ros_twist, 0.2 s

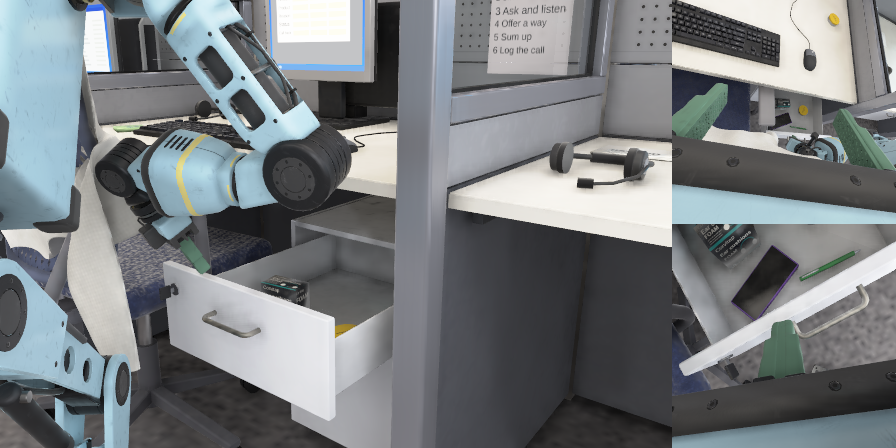R 225 -278 178, 22 -45 -86, -88 -47 2, 0. L 415 -40 729, 32 -70 -63, -77 -58 26, 110. Camera -755 -415 530, 96 -9 -28, -10 -100 -1

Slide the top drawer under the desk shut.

right_twist: {linear: {x: -0.053, y: 0.063, z: -0.092}, angular: {x: -0.15, y: -0.14, z: 0.72}}
right_gripper: {position: 0.000}
left_twist: {linear: {x: 0.000, y: 0.000, z: 0.000}, angular: {x: 0.00, y: 0.00, z: 0.00}}
left_gripper: {position: 0.110}
